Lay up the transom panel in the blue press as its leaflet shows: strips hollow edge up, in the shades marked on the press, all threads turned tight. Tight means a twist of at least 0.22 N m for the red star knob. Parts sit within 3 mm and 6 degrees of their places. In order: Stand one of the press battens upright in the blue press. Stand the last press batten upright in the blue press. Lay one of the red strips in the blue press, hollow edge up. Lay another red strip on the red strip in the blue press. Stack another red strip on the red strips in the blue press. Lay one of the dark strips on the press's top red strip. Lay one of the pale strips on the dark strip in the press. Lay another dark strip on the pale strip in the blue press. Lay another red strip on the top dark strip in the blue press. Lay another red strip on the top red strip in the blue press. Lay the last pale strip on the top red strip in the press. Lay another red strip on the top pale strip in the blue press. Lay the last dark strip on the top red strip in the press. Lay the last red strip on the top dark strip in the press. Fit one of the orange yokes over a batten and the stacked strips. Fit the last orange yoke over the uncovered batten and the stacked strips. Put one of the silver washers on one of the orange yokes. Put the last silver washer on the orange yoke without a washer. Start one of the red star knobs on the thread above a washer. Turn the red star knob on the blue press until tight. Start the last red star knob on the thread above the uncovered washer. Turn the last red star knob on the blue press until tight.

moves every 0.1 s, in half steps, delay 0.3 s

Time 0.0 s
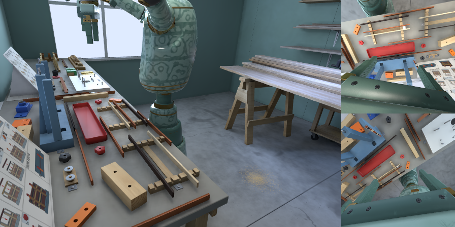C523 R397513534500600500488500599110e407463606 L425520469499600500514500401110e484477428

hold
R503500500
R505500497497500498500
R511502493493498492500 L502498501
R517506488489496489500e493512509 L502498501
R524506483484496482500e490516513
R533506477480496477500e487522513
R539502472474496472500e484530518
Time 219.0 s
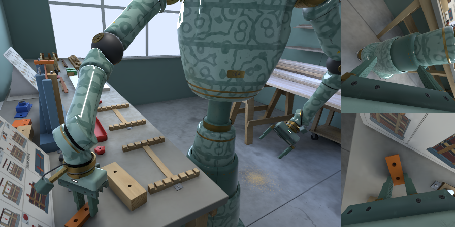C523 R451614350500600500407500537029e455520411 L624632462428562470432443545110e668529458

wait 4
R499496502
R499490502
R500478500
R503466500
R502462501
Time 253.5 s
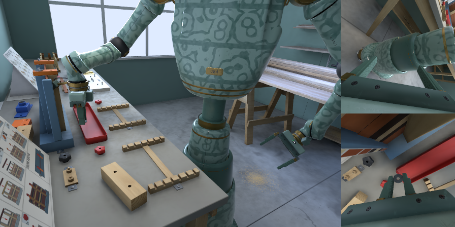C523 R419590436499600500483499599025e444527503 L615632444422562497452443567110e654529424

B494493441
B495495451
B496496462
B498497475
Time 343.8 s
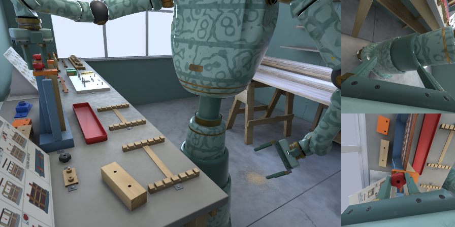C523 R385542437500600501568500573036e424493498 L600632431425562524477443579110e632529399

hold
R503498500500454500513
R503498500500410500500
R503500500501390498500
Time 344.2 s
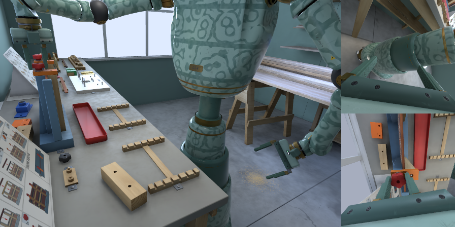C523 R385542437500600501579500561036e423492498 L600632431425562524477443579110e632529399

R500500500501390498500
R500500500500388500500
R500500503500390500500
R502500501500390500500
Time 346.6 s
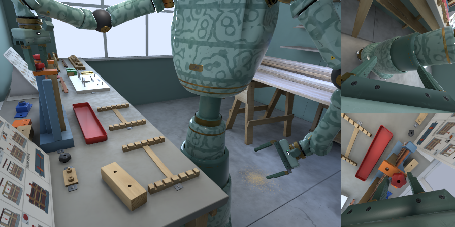C523 R386542437499600501481501402049e427501494 L600632431425562524477443579110e631529399

R500500503500542500500
R500500503500580500500
R500500503499600502500
R500500503499602502500
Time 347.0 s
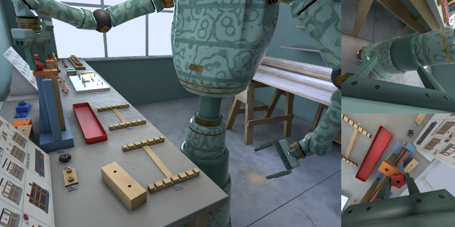C523 R386542437499600501478501402037e427501494 L600632431425562524477443579110e631529399

R500500503499604502500
R500500503499602502500
R500500503499604502500
R502500504499604502500
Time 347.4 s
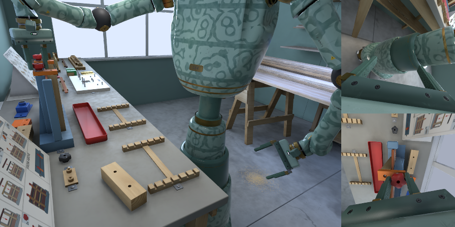C523 R386542436499600501424500435037e427499495 L600632431425562524477443579110e631529399

R502500504499602502500
R502500504499602502500
R502500504499604502500
R503500502502600501500
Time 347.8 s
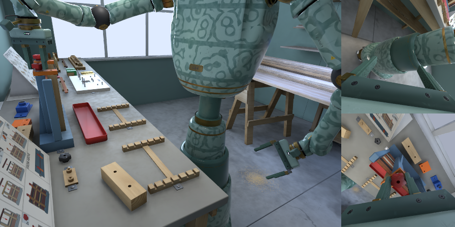C523 R386542436500600501400500505037e426497496 L600632431425562524477443579110e631529399

R503498502502580501500e499500502
R503498502500558500500
R503498502500546500500
R503498502500544500500
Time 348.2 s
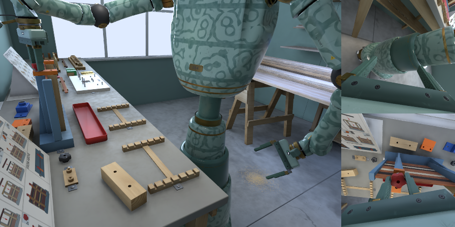C523 R385542437500600501429499570037e425496497 L600632431425562524477443579110e631529399

R503498502500544500500
R503498502500544500500
R503498502500544500500
R504498501500544500500
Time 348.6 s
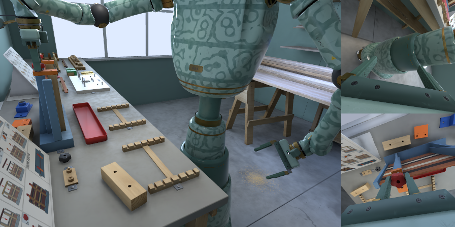C523 R385542437500600501461499592036e425496497 L600632431426562524477443579110e632529399

R504498501500546500500
R504498501500544500500
R504498501500544500500
R504498501500544500500
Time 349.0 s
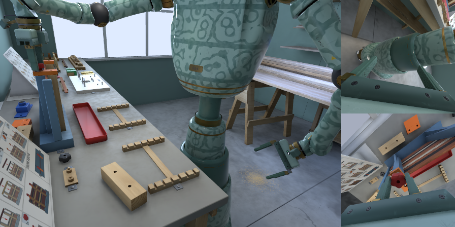C523 R385542437500600501491499600036e424495497 L600632431425562524477443579110e632529399

R504498501500546500500
R504498501500544500500
R503498500500534500500
R503498500500522500500
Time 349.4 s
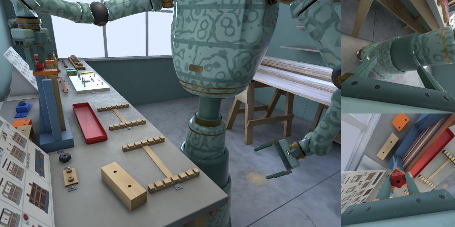C523 R385542437500600501523499597036e424494498 L600632431426562524477443579110e632529399

R503498500500518500500
R502498501500496500500
hold
hold
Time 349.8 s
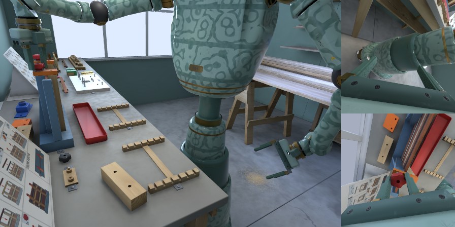C523 R386542437500600501545499589036e424493498 L600632431425562524477443579110e632529399

hold
hold
R502498501500508500500
R502498501500518500500
R502498501500518500500
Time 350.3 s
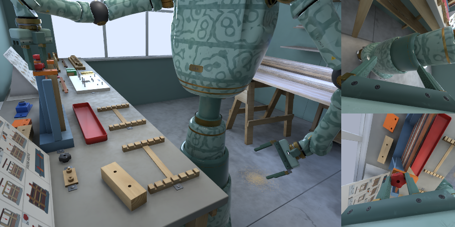C523 R386542437500600501544499590036e424493498 L600632431425562524477443579110e632529399

hold
hold
R502498501500504500515
hold
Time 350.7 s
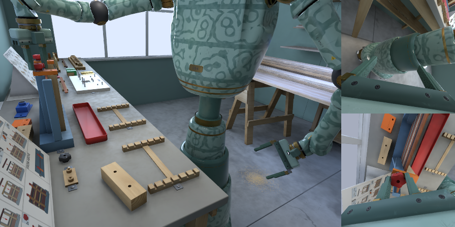C523 R386542437500600501551499586036e424493498 L600632431425562524477443579110e632529399

hold
R500500500
hold
hold
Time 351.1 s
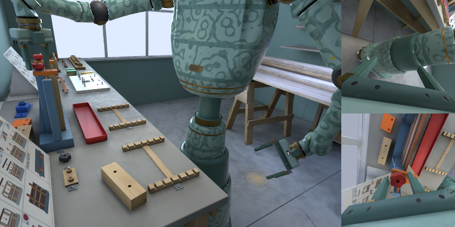C523 R386542437500600501552500585051e424493498 L600632431425562524477443579110e632529399

hold
R500494500
R500486500
R502470501
R503454502500498500529
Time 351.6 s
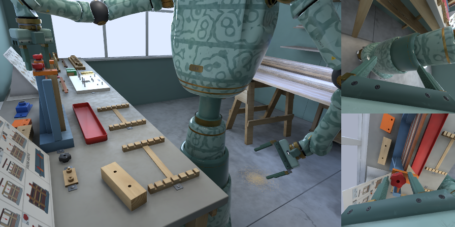C523 R386542437500600501552499585051e424493498 L600632431425562524477443579110e632529399

R512446507
R526450515
R548462530
R569474541
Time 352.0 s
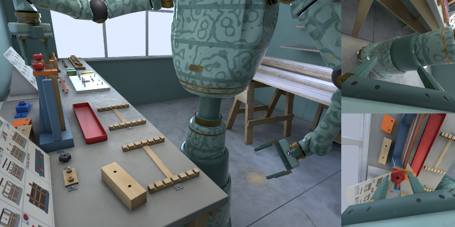C523 R386536437500600501552500585066e423490498 L600632431425562524477443579110e632529399

R586482549
R589486552
R584486548
R574490542
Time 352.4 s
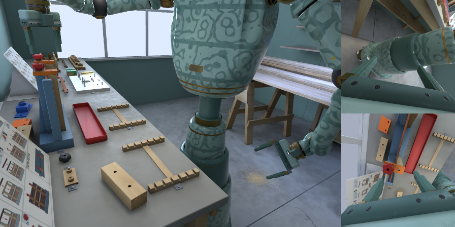C523 R395528442499600500552500586080e421486509 L600632431425562524477443579110e632529399

R552492531
R529496518
R512498507
R504500501
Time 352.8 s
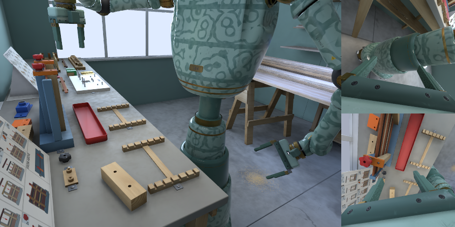C523 R412525452499600500552500586080e422483523 L600632431425562524477443579110e632529399

hold
hold
hold
R500500500500498500500
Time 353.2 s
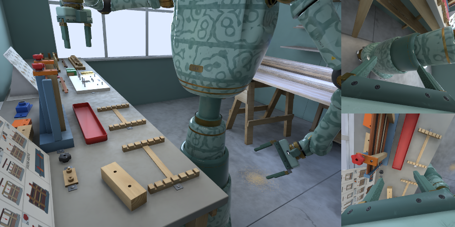C523 R416525455500600501552499585080e422482525 L600632431425562524477443579110e632529399

hold
hold
hold
hold
hold
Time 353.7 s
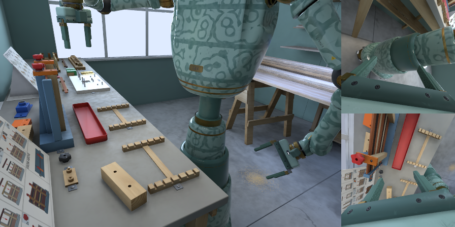C523 R416525455500600501551499586080e422482525 L600632431425562524477443579110e632529399

hold
hold
hold
hold
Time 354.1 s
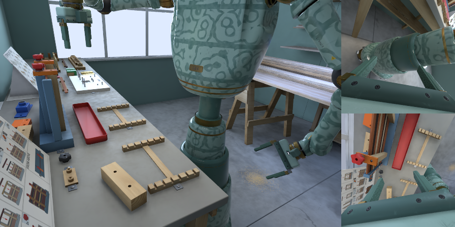C523 R416525455500600501551499586080e422482525 L600632431425562524477443579110e632529399

hold
hold
hold
hold
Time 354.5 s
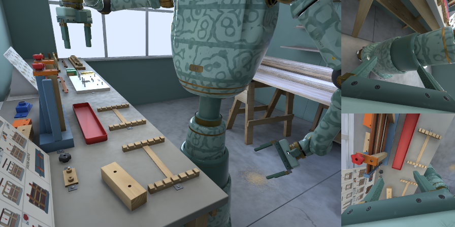C523 R416525455500600501551499586080e422482525 L600632431425562524477443579110e632529399

done
